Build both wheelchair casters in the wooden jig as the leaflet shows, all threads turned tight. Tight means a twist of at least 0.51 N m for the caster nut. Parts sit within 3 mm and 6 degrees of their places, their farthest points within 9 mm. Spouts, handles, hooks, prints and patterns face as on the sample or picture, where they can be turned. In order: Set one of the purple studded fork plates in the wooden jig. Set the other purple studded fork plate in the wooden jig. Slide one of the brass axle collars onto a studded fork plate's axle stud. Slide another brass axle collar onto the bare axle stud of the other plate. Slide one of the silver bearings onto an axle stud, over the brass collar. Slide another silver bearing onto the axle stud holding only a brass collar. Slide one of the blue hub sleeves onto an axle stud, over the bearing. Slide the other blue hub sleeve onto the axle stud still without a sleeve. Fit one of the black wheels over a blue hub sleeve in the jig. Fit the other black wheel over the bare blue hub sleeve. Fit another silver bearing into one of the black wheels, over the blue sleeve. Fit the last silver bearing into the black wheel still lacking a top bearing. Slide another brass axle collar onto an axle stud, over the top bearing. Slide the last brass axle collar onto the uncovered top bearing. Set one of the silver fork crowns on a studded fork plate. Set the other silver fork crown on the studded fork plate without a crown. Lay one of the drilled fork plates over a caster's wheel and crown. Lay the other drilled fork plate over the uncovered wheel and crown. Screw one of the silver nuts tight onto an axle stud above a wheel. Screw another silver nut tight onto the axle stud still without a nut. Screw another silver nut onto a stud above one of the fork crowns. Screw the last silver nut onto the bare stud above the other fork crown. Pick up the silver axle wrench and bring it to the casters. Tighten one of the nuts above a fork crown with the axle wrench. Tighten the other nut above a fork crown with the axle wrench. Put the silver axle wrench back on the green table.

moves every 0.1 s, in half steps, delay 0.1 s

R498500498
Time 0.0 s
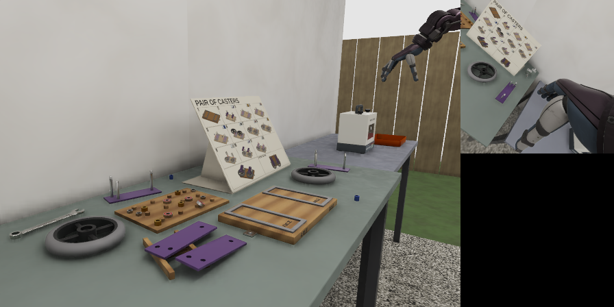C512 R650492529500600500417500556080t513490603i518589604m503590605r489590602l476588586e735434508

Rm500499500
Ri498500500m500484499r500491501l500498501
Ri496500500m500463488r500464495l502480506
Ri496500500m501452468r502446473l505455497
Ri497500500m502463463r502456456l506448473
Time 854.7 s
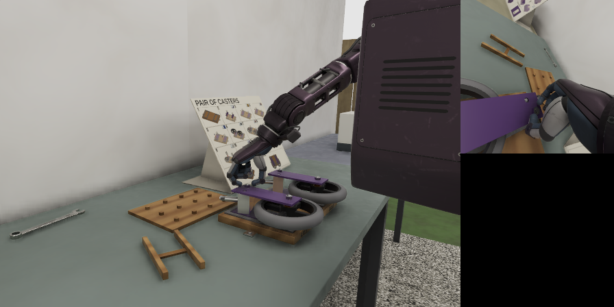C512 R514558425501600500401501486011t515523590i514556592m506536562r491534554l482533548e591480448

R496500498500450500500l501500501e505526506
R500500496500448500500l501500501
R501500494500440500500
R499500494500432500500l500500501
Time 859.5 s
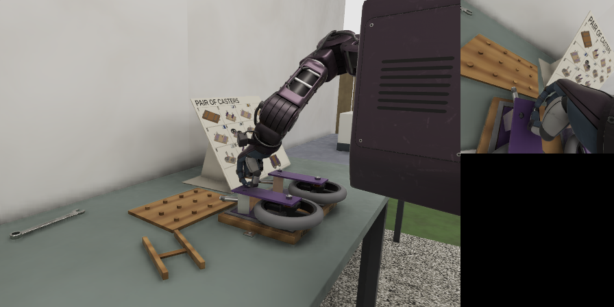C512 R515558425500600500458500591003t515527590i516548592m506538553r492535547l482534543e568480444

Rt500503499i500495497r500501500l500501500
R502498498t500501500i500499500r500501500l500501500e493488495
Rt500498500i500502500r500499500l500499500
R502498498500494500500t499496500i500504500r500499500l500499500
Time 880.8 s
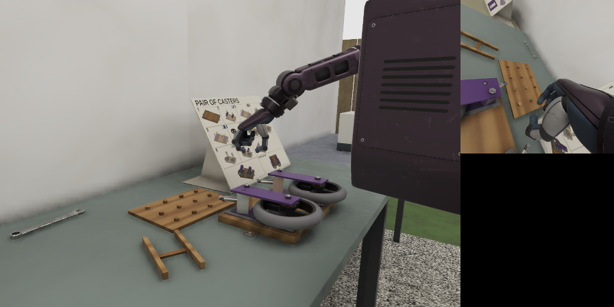C512 R517542450500600499400500509013t514521591i514557592m505536563r492534556l482533550e603476447

R512516593500550500500
R508530572502538500500
R504544542502524500500
R502542520502512500500
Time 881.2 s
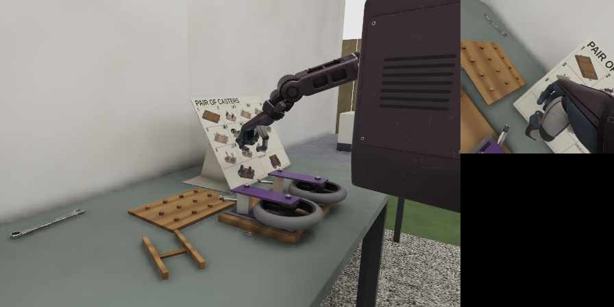C512 R520546467499600498408500540013t514521591i514557592m505536563r492534556l482533550e604480448

R501524506
R500506498
hold
hold
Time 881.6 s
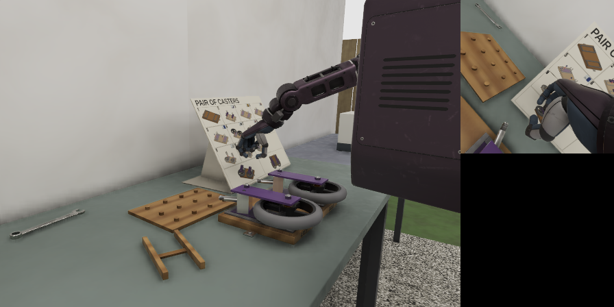C512 R520551469499600498410500543013t514521591i514557592m505536563r492534556l482533550e603483448

hold
B500501505
B500502515
B500503527
B501504537
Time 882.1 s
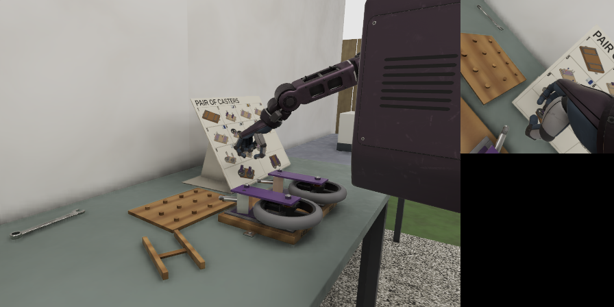C512 R516551467499600499408500540013t514521591i514557592m505536563r492534556l482533550e597483449

B501505547
B501507555
B500508563
B500508570
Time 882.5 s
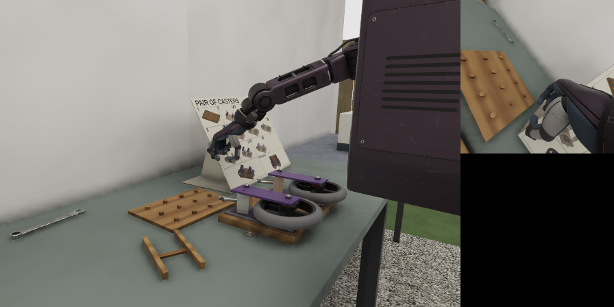C512 R497551458500600498404500528013t514521591i514557592m505536563r492534556l482533550e582483450

B501508574
B501509577
B501509577
B501509577
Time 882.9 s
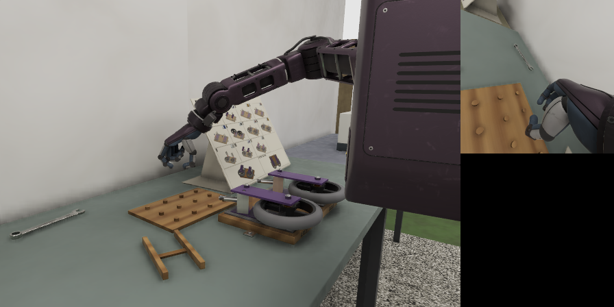C512 R468551435500600498400500506013t514521591i514557592m505536563r492534556l482533550e553483447

B501509574
B500509570
B500508563
B501507556
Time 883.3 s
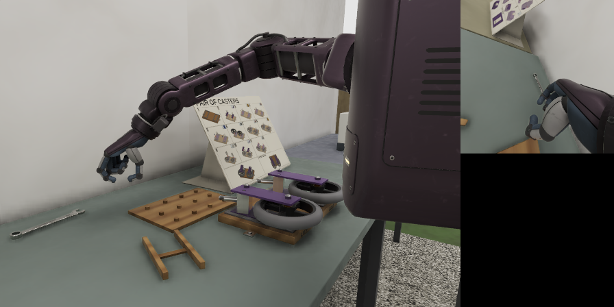C512 R444551406501600499401500483013t514521591i514557592m505536563r492534556l482533550e524483436

B501505549
B500504539
B500503529
B500502517
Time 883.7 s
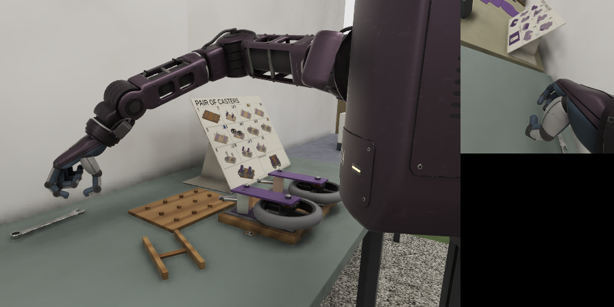C512 R432551383501600499406500467013t514521591i514557592m505536563r492534556l482533550e505483425

B500501507
hold
hold
R495502507500506500500
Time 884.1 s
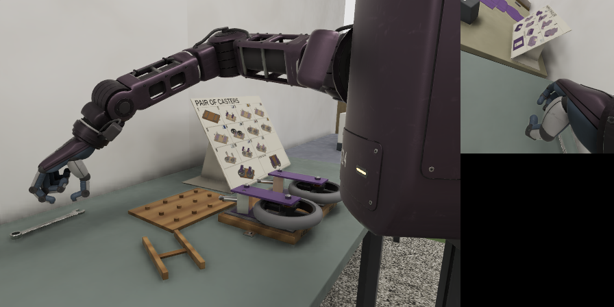C512 R431551379501600499406500465013t514521591i514557592m505536563r492534556l482533550e504483424

R485508517500514500500
R473514537500524500500
R462520552500534500500
R454526564500542500500
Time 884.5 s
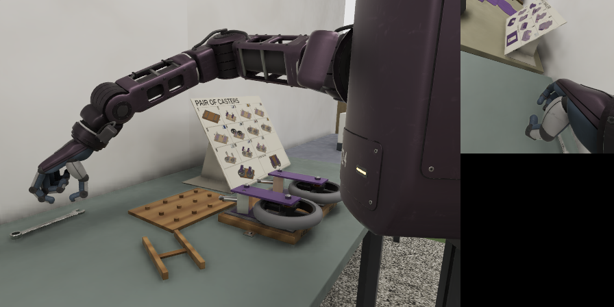C512 R428552383501600498403500474013t514521591i514557592m505536563r492534556l482533550e503484423

R448530571500546502500
R447532575500548502500
R447530575500550500500e467524471
R448530573500550500500e463522463
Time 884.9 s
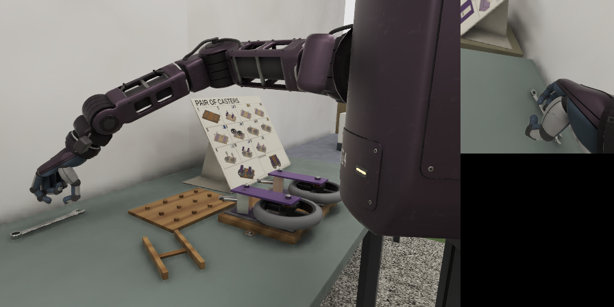C512 R417559398500600497400500505013t514521591i514557592m505536563r492534556l482533550e499489420

R450528569500546502500
R455524560500540502500
R466518547500532502500
R480508526500518502500
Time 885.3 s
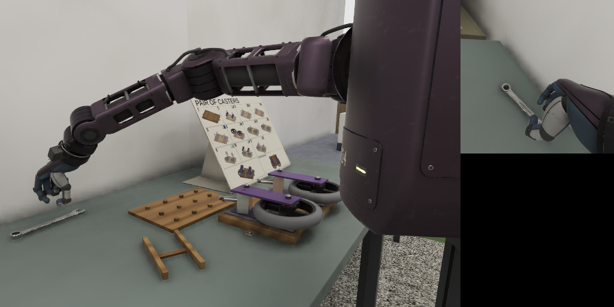C512 R406565414499600496408501540013t514521591i514557592m505536563r492534556l482533550e490496411

hold
hold
R502498498
hold
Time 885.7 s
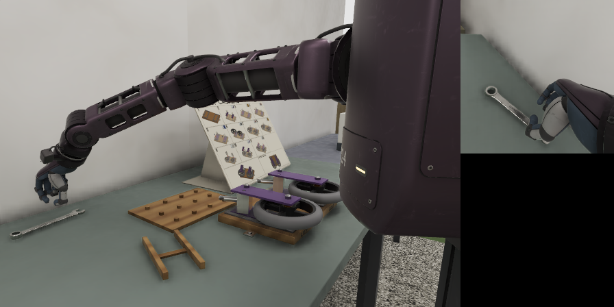C512 R404566416499600496410500545013t514521591i514557592m505536563r492534556l482533550e489497410

hold
hold
R502498496
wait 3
R504502498502502500500
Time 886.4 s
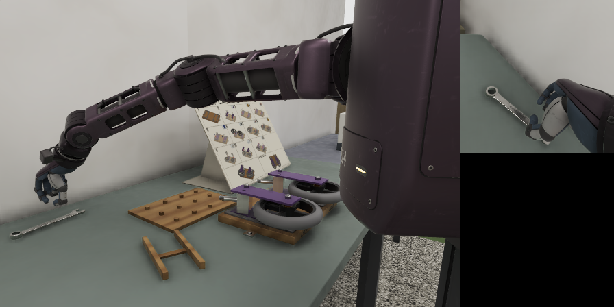C512 R404566416498600496410500544013t514521591i514557592m505536563r492534556l482533550e489497409

R504510496502504500500
R506520495500504500500
R506530495500504500500
R504536498500504500500
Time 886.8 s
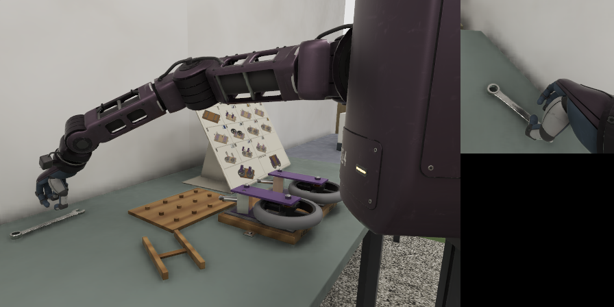C512 R405569415499600497411500546013t514521591i514557592m505536563r492534556l482533550e489499409

R504536498
R502526498
R502514498
hold
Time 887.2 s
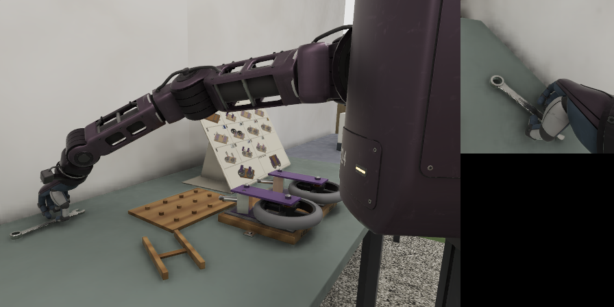C512 R405576415499600497412500548013t514521591i514557592m505536563r492534556l482533550e488503407

hold
hold
Rt501505500i501495500
hold
Ri500495500
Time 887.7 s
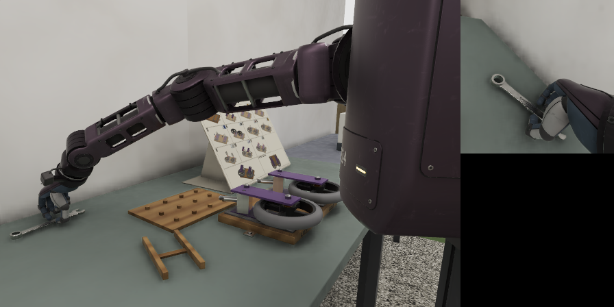C512 R405576415499600497412500548010t514523591i515555592m505536563r492534556l482533550e488504407

Rt500502500i500495500
Rt500501500i501495500
Rt500497500i501495500
Ri501495500
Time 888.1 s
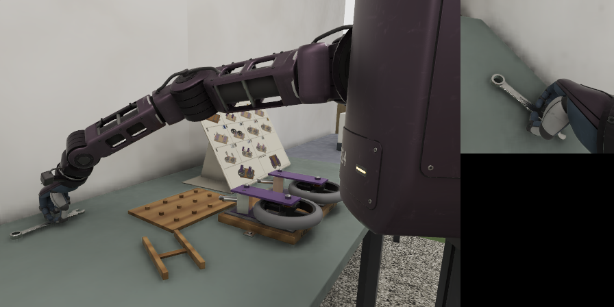C512 R405576415499600497412500548004t515526591i515549592m505536563r492534556l482533550e488504407

R502500498t500500499i500499499
Rt500505498i500497497m500500498r500500499l501500499
Rt500506498m500500497r500500497l500500498
Ri500496498
